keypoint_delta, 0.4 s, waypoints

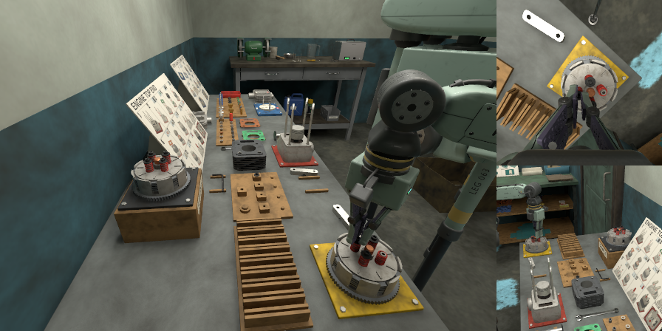R 211 329 313, 0 100 0, 69 0 -72, 5. Base. Camera 431, 0 51 86, 100 -1 0

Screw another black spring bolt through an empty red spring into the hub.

R500500500490500510509500490 B500500500
